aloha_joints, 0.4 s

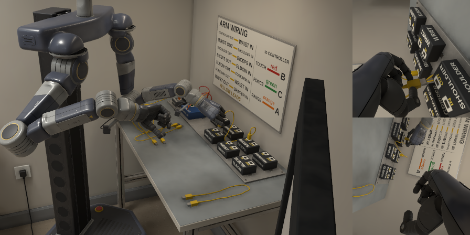R joints 95 58 -84 122 91 -51 -97, 460 -238 1053, 85 0 -53, 0 100 0, 23, tips 16 20 106, 16 74 107, 7 43 74, -10 40 66, -22 39 60. L joints 30 10 -35 102 2 -50 -55, 567 207 898, 57 47 -67, -68 73 -6, 4, tips 18 -32 107, 20 -58 109, 7 -45 63, -10 -43 56, -22 -42 51. Torso joints 601. Base. Camera 797 -1288 1637, -26 86 -43, 95 30 3
[0.516, 0.172, -0.616, 1.775, 0.042, -0.871, -0.953, 0.04, 0.018, -0.032, 0.107, 0.020, -0.058, 0.109, 0.007, -0.045, 0.063, -0.010, -0.043, 0.056, -0.022, -0.042, 0.051, 1.667, 1.005, -1.458, 2.121, 1.582, -0.889, -1.686, 0.24, 0.016, 0.020, 0.106, 0.016, 0.074, 0.107, 0.007, 0.043, 0.074, -0.010, 0.040, 0.066, -0.022, 0.039, 0.060, 0.601, 0.000, 0.000, 0.000]

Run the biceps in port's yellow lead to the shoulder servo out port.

[0.534, 0.167, -0.606, 1.724, 0.076, -0.806, -0.997, 0.00, 0.019, -0.045, 0.100, 0.021, -0.044, 0.100, 0.007, -0.045, 0.063, -0.010, -0.042, 0.056, -0.022, -0.042, 0.051, 1.668, 1.005, -1.458, 2.122, 1.582, -0.889, -1.686, 0.25, 0.016, 0.020, 0.106, 0.016, 0.074, 0.108, 0.007, 0.043, 0.074, -0.010, 0.040, 0.066, -0.022, 0.039, 0.060, 0.601, 0.000, 0.000, 0.000]
